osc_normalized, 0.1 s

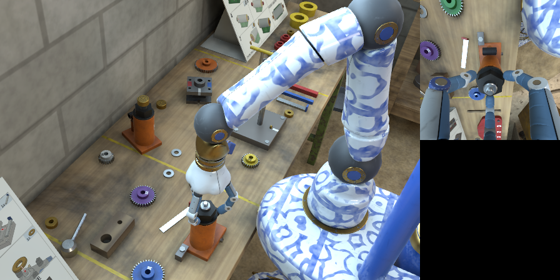R 315 206 139, 0 -1 -100, -84 54 -1, 56, tips 0 -36 146, 31 18 146, -31 18 146. Base. Camera 66 810 962, 28 -67 -69, -89 -45 7

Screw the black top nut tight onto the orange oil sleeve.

[0.000, 0.000, -0.003, 0.001, -0.002, 0.188, 0.22, 0.000, 0.000, 0.000, 0.000, 0.000, 0.000, 0.000, 0.000, 0.000, 0.000, 0.000, 0.000]
